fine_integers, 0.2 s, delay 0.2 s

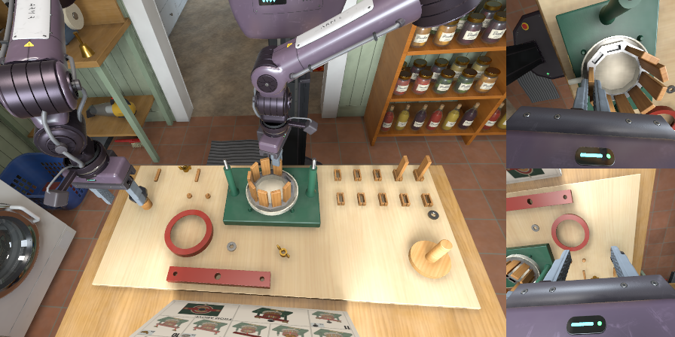R 546 -360 244, 0 0 -100, -4 -100 0, 65. L 350 -34 129, 0 0 -100, 95 -32 0, 8. Base. Camera 832 -1 728, -60 -13 -79, -7 99 -11
54584,-35976,24364,31409,-615,-7,6501,34954,-3424,12900,25527,18284,38,800,0,0,0

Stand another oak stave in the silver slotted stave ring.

54567,-35977,24372,31405,-614,-7,6501,34949,-3345,12836,25555,18270,43,2200,-4,-9,1
